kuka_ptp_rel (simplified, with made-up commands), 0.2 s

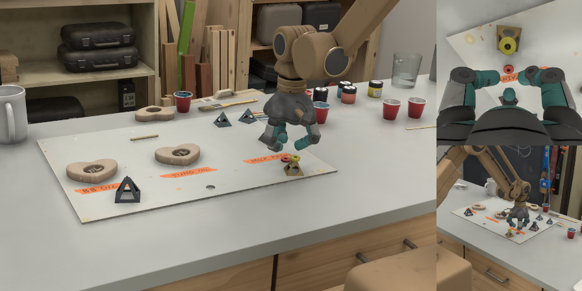R joints 3 48 139 0 90 -48, 622 -33 45, 0 0 -100, 71 71 0, 32, tips 0 -27 109, 23 13 110, -23 13 110. Torso joints 197. Camera -285 597 512, 82 -42 -40, -44 -90 4

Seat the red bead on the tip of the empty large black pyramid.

PTP_REL {A1 0.00, A2 0.21, A3 0.18, A4 0.00, A5 0.00, A6 0.00}
GRIP(32.0)
